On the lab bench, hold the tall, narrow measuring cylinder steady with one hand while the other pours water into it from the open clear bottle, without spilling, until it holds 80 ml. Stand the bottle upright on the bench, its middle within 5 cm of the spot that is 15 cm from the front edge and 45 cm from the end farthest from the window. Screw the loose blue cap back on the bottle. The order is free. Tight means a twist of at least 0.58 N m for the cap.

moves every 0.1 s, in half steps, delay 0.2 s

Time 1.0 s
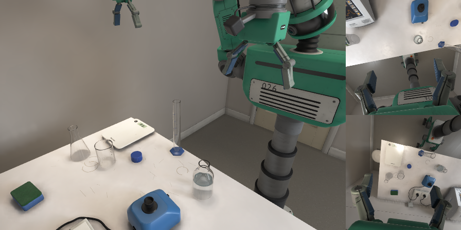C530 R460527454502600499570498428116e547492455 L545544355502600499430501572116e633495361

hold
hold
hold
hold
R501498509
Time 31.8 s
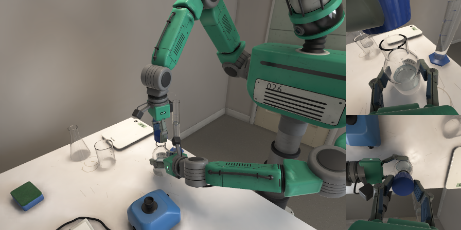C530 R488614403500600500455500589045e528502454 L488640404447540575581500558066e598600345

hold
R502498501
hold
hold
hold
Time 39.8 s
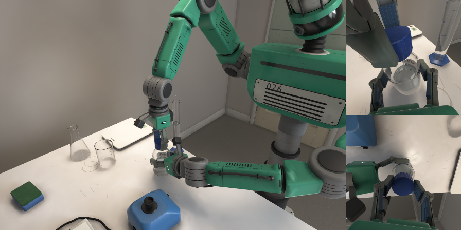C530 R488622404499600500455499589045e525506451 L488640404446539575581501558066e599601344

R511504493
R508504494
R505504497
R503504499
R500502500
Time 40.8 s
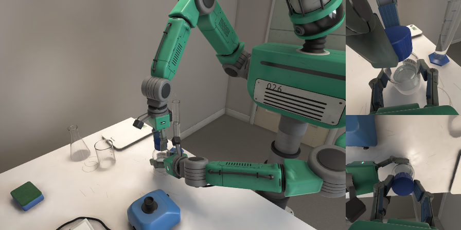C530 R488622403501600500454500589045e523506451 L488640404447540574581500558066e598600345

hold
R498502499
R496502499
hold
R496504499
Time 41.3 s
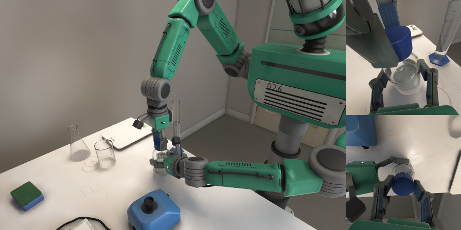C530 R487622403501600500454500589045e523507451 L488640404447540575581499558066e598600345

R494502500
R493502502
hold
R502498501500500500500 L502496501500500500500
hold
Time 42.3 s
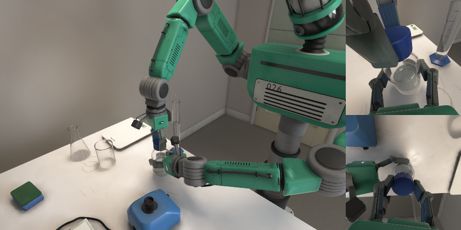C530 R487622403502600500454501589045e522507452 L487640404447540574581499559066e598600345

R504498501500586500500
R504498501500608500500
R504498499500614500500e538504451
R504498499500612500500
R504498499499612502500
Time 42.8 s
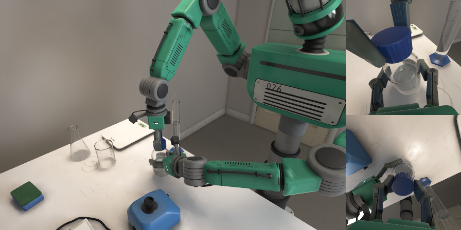C530 R487622404502600500513500599045e527506447 L487640404447541574581499558066e598600345

R504498499499612502500
R504498499499612502500e540514452
R503498499499612502500
R503498499499612504500
R503498499499614504500e515512478
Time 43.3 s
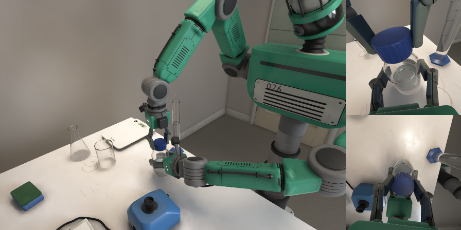C530 R487622404501600499591499542045e538507436 L487640404447540574581499558066e598600345

R503498499499612504500e497504495
R500498500499612504500e492504500
R500498500501612503500e497506495
R501498498501612503500e497506495
R501498498501612504500e498506493
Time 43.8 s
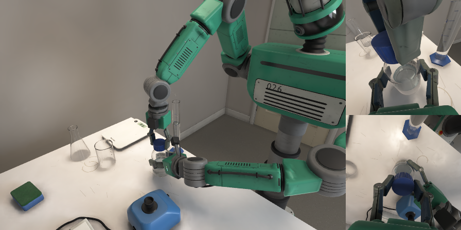C530 R488622404500600499577499437045e543508431 L487640404446540574581499559066e598600345

R500498500501612504500e495506494
R500498500501612503500e496510492
R500498500501612503500e494510492
R500498500501612503500e494510494
R500498500501612503500e492510493
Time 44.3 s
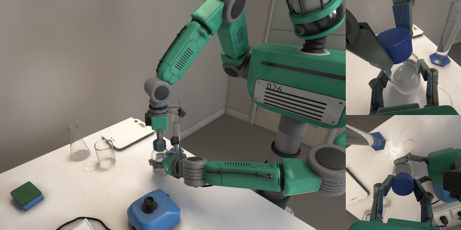C530 R488622403499600500488500401045e544508431 L487640404447540574581499559066e598600346

R500498500500604500500e495512490
R499498502500568500500
hold
hold
hold
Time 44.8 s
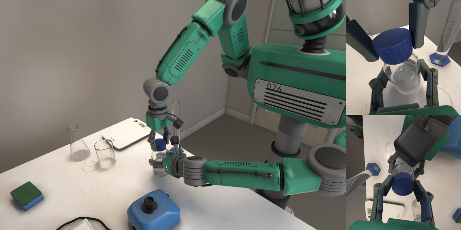C530 R488622403500600501426501433045e544509429 L487640404447541574581499559066e598599346

R504496501500500500500
hold
hold
R502496501
R502496501500498500511
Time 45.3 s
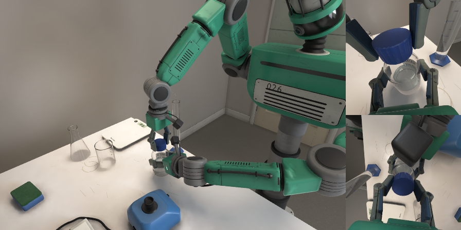C530 R488622403500600501426501433045e544509429 L487640404447541574581499559066e598599345

hold
hold
hold
hold
hold
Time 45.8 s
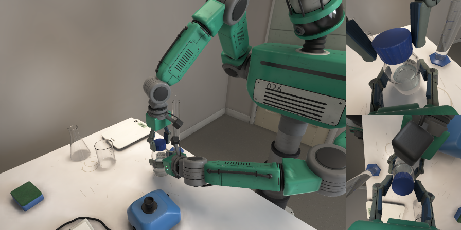C530 R488622403500600501426501433057e544509429 L487640404447540574581499559066e598600345

R504498501500484500500e482500509
R502498501501446503500e461492530
R501498503499412502500
R501498503500398500500
R503496503500396500500
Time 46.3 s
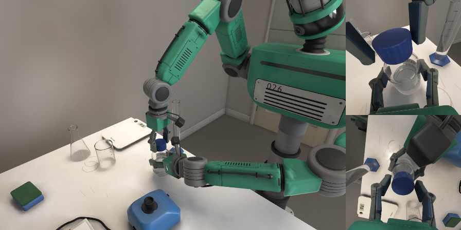C530 R487623403499600501454500411057e539507435 L487640404447540574581499559066e598600345

R503496499500396500500e463502532
R502496501500396500500
R502496501500396500500
R504496501500396500500
R504496501500396500500
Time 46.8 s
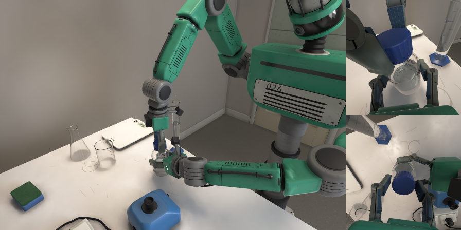C530 R487623404499600500545500411057e529506446 L487640404447540574581499559066e598600345

R504496501500396500500
R503496499500396500500
R503498499500396500500
R503498499500396500500
R504496501500396500500
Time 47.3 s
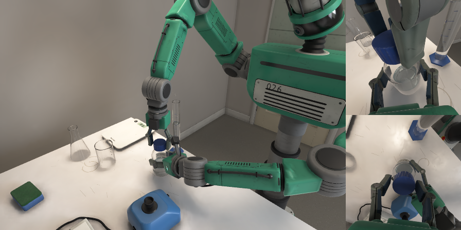C530 R487623403499600499597500475057e521507455 L487640404447540574581499559066e598600345

R504496501500396500500
R503496499500398500500
R503496499500396500500
R504496499500396500500
R504496499500396500500
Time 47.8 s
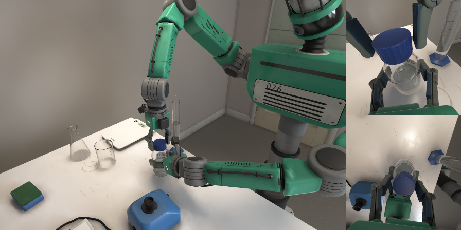C530 R487623403501600499577500564057e510513465 L487640404447541574581499559066e598600345

R504498499500412500500
R502498501500450500500
hold
R504496499
hold
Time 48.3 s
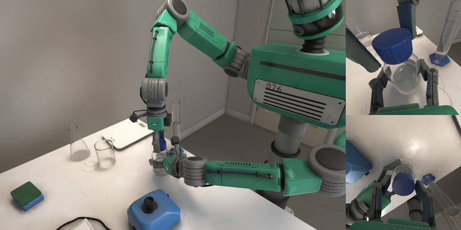C530 R487623404502600500518500598057e503519471 L487640404447541574581499559066e598600345

hold
R504496501500500500460
R504496501500500500460
R502496501499500502460
hold
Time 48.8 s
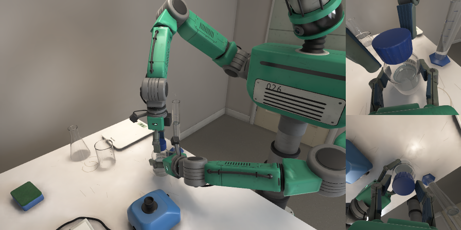C530 R487623403502600500519500598057e503519471 L487640404447540574581499559066e598600345

R503496499500500500490
R503496499500500500490
R504498499500502500490
R504498499499534502500
R504498499499574502500e512488483
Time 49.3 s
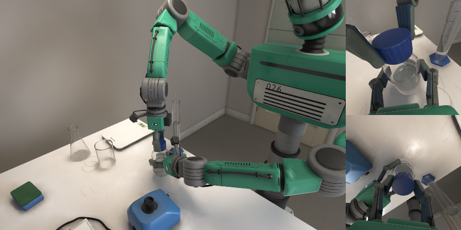C530 R487623403502600500519500598046e503519471 L487640404447540574581499559066e598600345

R503498499498598499500
R503498499498604499500
R503498499497606501500
R503498499499606502500
R501498498499604502500
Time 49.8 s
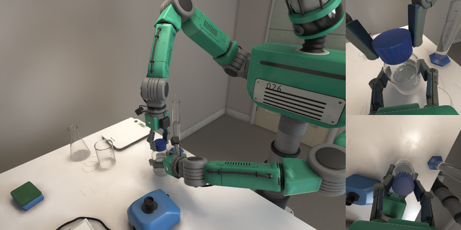C530 R487623404501600499579499562046e508514467 L487640404447541574581499558066e598600345

R501498498499604502500
R501498498499606504500
R501498498499606504500
R501498498501606503500
R500498500501604503500
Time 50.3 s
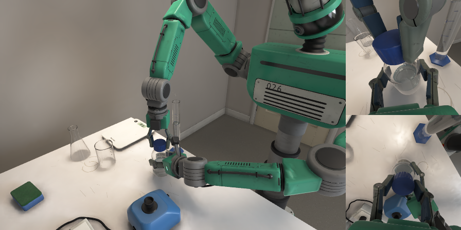C530 R487623404500600499593499464046e520507454 L487640404447540574581499559066e598600345

R500498500501588503500
R500498500499568502500
R500498500499556502500
R500498500501552503500
R500498500501552503500
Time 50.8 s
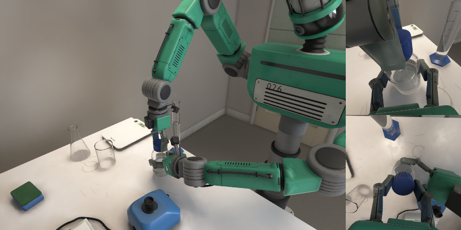C530 R487623403500600500549500413046e527506447 L487640404447541574581499559066e598600345

R500498500499552502500
R499498502499554502500
R499498502499554502500
R497498501501544503500
R500498500501532503500
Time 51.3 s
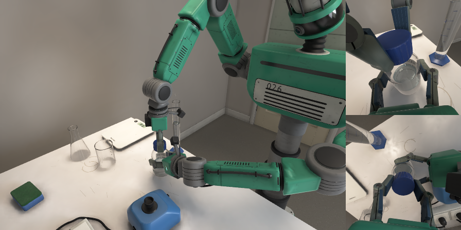C530 R487623403499600500502500400046e534506440 L487640404448541575582499557066e597599346

R502496501500524500500
R504496501500522500500
R502496501500522500500
R504496501500494500500 L504494499500500500500
hold
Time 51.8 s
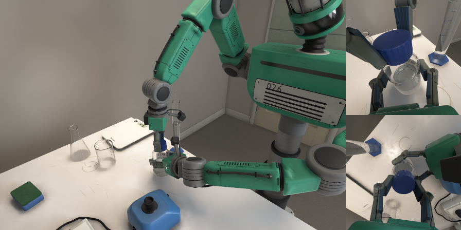C530 R487623404499600501483501401045e536506438 L488640404449541576582499557066e597600346

hold
L506494500
hold
R504496499500494500530 L506496500500504500522
hold
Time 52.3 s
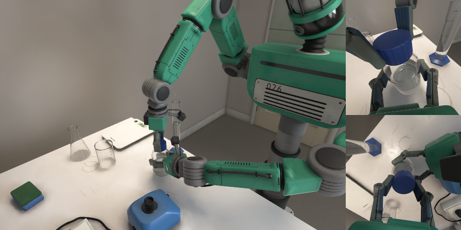C530 R487623404499600501485500401045e536506438 L488640404447541575581499558066e598599345

hold
hold
hold
R502496501500498500500
L504496501
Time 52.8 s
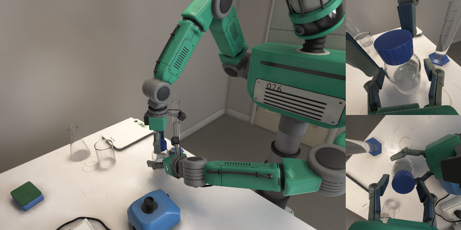C530 R487623404499600501487501401075e536506438 L488640404448541575582499557088e598600345

hold
R504494501 L507494498
R504488501 L511490493
R504476499 L516484482
R504462499 L523478472
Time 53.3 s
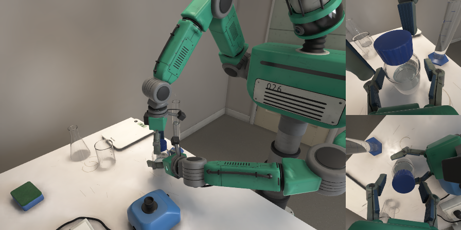C530 R487622404499600501487501401075e536506438 L488639403449541575582499557088e598599345

R503450499 L533474462
R504442501 L540468452
R504440501 L540468452
R504446499 L536472457
R503458499 L529480467
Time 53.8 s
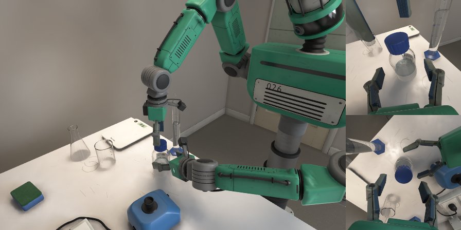C530 R487612404499600501487500401075e540502441 L495634394448541575582499557088e603596334

R502472501 L520486477
R502484501 L512490489
R502492501
hold
hold
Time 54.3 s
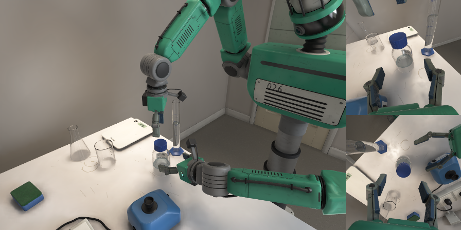C530 R487604404499600501487501401075e543498444 L500631388448541575582499557088e609593325

hold
L504496499
hold
hold
hold
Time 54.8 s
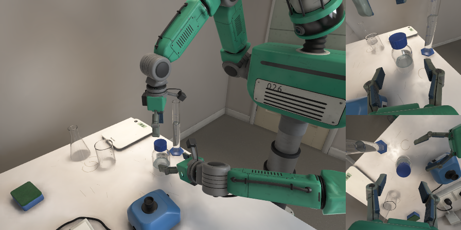C530 R487604404499600501487501401075e543498444 L500631388449541575582499557088e609593325

hold
hold
hold
hold
hold
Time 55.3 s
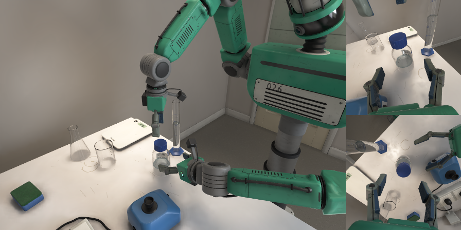C530 R487604404499600501487501401075e543498444 L500631388449541575582499557088e609593325

hold
hold
hold
hold
hold
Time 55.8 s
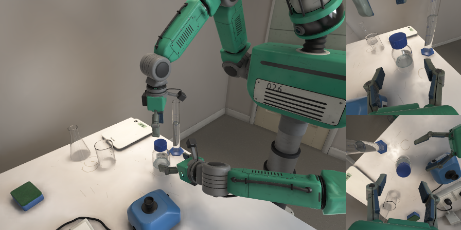C530 R487604404499600501487501401075e543498444 L500631388449541575582499557088e609593325

done
